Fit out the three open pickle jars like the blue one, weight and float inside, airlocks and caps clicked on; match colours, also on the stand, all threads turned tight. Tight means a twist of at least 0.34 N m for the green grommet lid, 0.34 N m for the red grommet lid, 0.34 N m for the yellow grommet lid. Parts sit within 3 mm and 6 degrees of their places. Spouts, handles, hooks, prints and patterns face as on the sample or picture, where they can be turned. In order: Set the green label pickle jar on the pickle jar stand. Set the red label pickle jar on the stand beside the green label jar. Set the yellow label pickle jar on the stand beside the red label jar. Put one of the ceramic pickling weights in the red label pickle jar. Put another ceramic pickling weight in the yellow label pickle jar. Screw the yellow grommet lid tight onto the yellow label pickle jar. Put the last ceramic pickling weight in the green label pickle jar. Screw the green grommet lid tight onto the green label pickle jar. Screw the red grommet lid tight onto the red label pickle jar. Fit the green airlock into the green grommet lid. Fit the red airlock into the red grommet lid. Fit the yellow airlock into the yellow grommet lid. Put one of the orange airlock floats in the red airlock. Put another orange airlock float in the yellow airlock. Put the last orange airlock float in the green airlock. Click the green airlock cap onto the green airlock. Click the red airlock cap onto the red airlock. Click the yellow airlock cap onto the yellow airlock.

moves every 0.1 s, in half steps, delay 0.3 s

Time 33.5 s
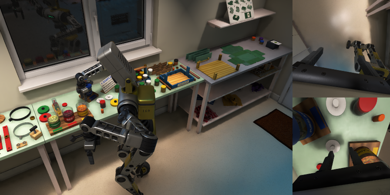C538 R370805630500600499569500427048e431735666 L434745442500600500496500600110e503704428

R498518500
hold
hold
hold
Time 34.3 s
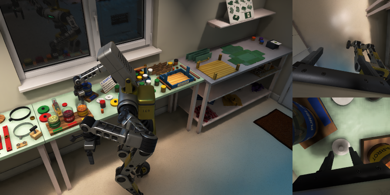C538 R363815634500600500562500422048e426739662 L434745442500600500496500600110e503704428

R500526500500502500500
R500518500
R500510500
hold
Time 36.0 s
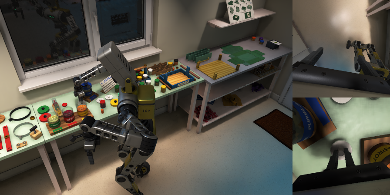C538 R362813633500600500562500421021e425739662 L434745442500600500496500600110e503703428

R486410446
R481426430
R477444417
R474466407e446482446
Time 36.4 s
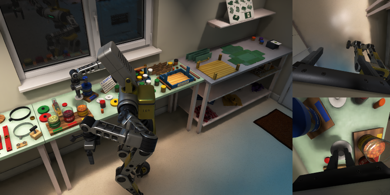C538 R361793627500600500562500421021e425732662 L434745442500600500496500600110e503703428

R473482400
R473492398
R475496399
R476504409
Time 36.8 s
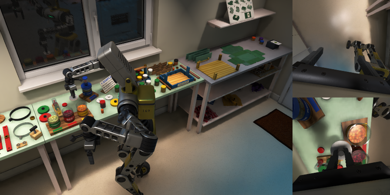C538 R356783609500600500562500421021e415728653 L434745442500600500496500600110e503703428

R480510423
R487520454
R494526481
R498520498
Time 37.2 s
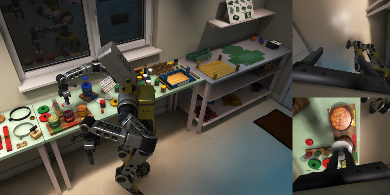C538 R350783588500600500562500421021e404727638 L434745442500600500496500600110e503703428

R500510500
hold
hold
hold
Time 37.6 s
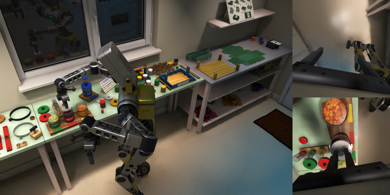C538 R349787584500600500562500421021e402730633 L434745442500600500496500600110e503704428

R502506502
R502516502
R500532502
R500542500
R500540500
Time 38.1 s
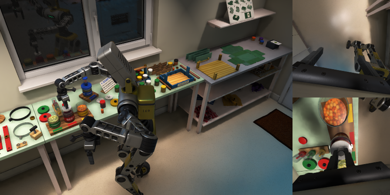C538 R349789584500600500562500421021e402730634 L434745442500600500496500600110e503704428

R500532500
R500522500
R500514498
R500506498
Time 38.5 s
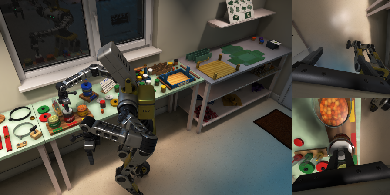C538 R349797584500600500562500421021e402734633 L434745442500600500496500600110e503704428

R500502500500500500510
hold
hold
hold
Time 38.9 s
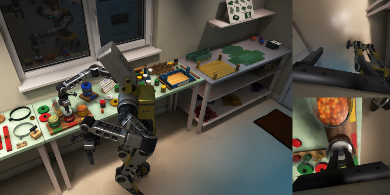C538 R349799584500600500562500421021e402735633 L434745442500600500496500600110e503703428

hold
R500492500
R500482500
R500464500
R500450500
R500444500500502500500
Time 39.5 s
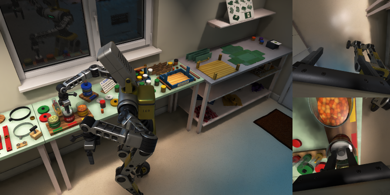C538 R349799584500600500562500421031e402735633 L434745442500600500496500600110e503704428

R500448500500506500500
R500460500
R500474500500504500500
hold
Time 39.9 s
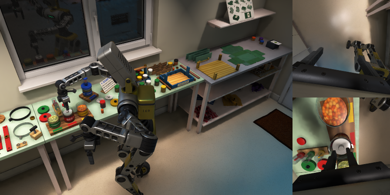C538 R349789584500600500561500421031e402731634 L434745442500600500496500600110e503704428

hold
R500500500
hold
B500500499
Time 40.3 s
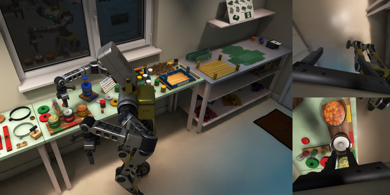C538 R349783584500600500559500419031e402728634 L434745442500600500496500600110e503704428

B500500491
B500500477
R500500504 B500500461
L498500502 B500500448
B500500437
B500500431
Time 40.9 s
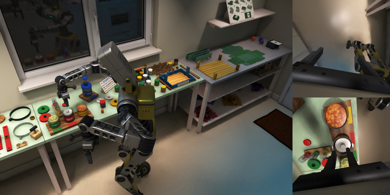C538 R350783588500600500556500417031e405728636 L430745443500600500499500600110e499704427

R502500502 L500500502 B500500430
B500500433
R500500500 L500500500 B500500440
B500500451
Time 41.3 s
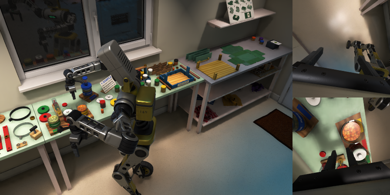C538 R360783612500600500541500409031e422728649 L413745455500600500517500599110e477704426

B500500465
R498500498 L500500498 B500500481
L502500498
R498500496
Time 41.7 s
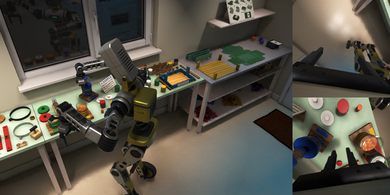C538 R374783634500600500523500403031e442728659 L397745470500600500534500594110e455704430

hold
L500500500
hold
hold
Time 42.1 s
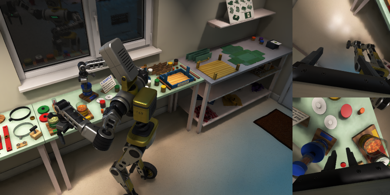C538 R376783637500600500520500402031e445728660 L395745472500600500537500593110e452704431

R511506507500500500517
R525516515
R540526524500502500500
R553532532
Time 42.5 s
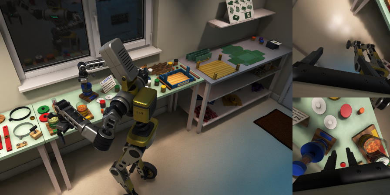C538 R376783637500600500520500402031e445728660 L395745472500600500537500593110e452704431

R566540539500504500500
R574546544500504500500
R577550547500504500500
R579550549
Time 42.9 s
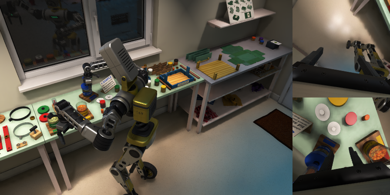C538 R386789643499600500519500402048e452730666 L395745472500600500537500593110e452704431

R579552549500504498500
R577552547
R570552542500504500500
R559548535
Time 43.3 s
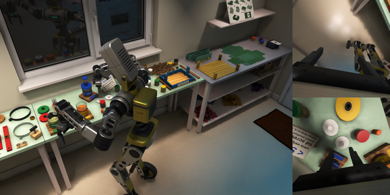C538 R403800653499600500517500401048e469734674 L395745472500600500537500593110e452704431

R536542522
R513532509
R502520502
R500510500
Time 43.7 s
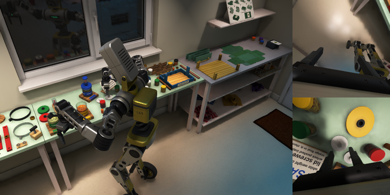C538 R417811661499600500514500401048e484737677 L395745472500600500537500593110e452704431

hold
hold
hold
hold
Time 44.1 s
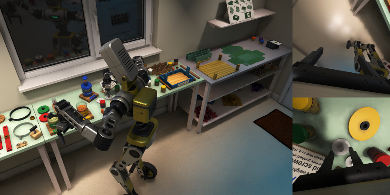C538 R418815662500600500514500401048e485738677 L395745472500600500537500593110e452704431

R498506500
R498516502
R500526502
R500530502
R500526500
R500518500
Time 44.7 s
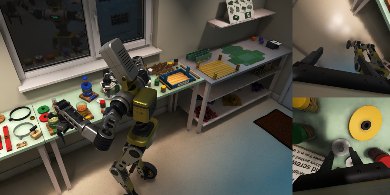C538 R417817662500600500514500401048e484739677 L395745472500600500537500593110e452704431

R500510500
hold
hold
R500500500500500500460
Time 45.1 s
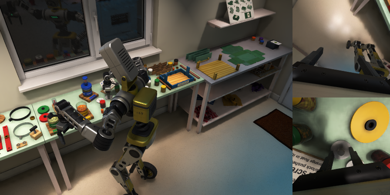C538 R417822662500600500514500401048e483741677 L395745472500600500537500593110e452704431

R500500500500500500460
R500500500500500500467
hold
R500498500
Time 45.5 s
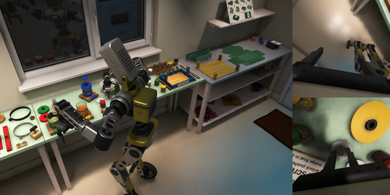C538 R417822662500600500514500401021e483741677 L395745472500600500537500593110e452704431

R498488498
R497472494
R486454480e490482501
R472438463e478478500
R460434445e460480496
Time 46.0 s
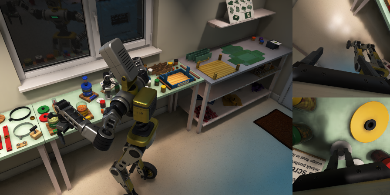C538 R417820662500600500514500401021e483741677 L395745472500600500537500593110e452704431

R453436433
R448440426
R444444424
R442448423
